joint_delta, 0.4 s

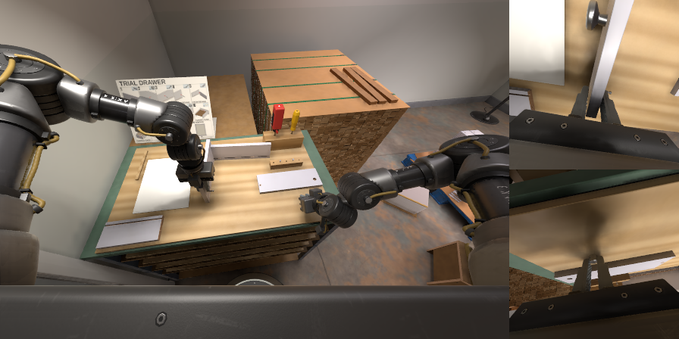R joints 78 40 -121 130 -36 -68 -40, 455 -201 911, 63 14 -76, -21 98 1, 13. L joints 102 25 -120 115 -63 0 1, 459 191 976, -1 0 -100, 6 -100 0, 22. Torso joints 825. Base. Head 0 52. Camera 125 0 1514, 61 0 -79, 0 -100 0

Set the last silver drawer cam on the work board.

R500500500500500500500487 L500500500499500500499518 B500500500
